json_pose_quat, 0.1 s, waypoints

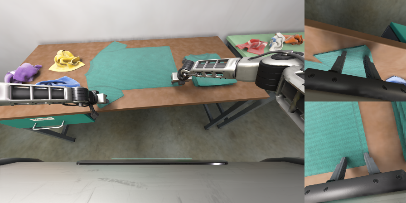R 590 -167 819, 42 4 -91, 9 -100 0, 46. L 435 300 817, 42 4 -90, -9 100 0, 46. Base. Head 0 58. Camera 108 0 1340, 53 0 -85, 0 -100 0
{"right": {"position": [0.590, -0.167, 0.819], "rotation": [0.009, -0.976, -0.045, -0.215], "gripper": 0.046}, "left": {"position": [0.435, 0.300, 0.817], "rotation": [0.218, -0.046, 0.975, 0.010], "gripper": 0.046}, "base": [0.000, 0.000, 0.000], "head": [-0.001, 1.011]}

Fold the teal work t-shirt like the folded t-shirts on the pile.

{"right": {"position": [0.590, -0.165, 0.815], "gripper": 0.040}, "left": {"position": [0.434, 0.300, 0.813], "rotation": [0.213, -0.045, 0.976, 0.011], "gripper": 0.041}, "head": [-0.002, 1.010]}
